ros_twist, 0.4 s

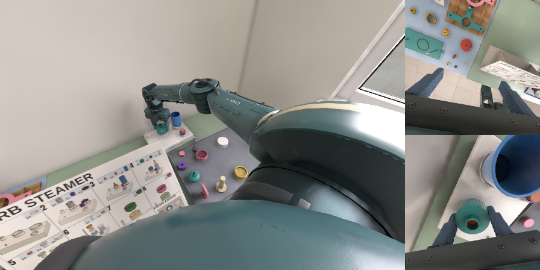R 632 -258 84, 1 1 -100, -83 -56 -1, 58. L 438 367 434, 0 0 -100, 0 -100 0, 110. Base. Head -43 46. Camera 89 -55 579, 51 -48 -72, -68 -73 0

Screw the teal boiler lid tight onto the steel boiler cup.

right_twist: {linear: {x: -0.002, y: -0.002, z: -0.003}, angular: {x: 0.03, y: 0.02, z: -1.59}}
right_gripper: {position: 0.054}
left_twist: {linear: {x: 0.000, y: 0.000, z: 0.000}, angular: {x: 0.00, y: 0.00, z: 0.00}}
left_gripper: {position: 0.110}
cmd_vel: {linear: {x: 0.000, y: 0.000}, angular: {z: 0.000}}
head: {pan: 0.00, tilt: 0.00}
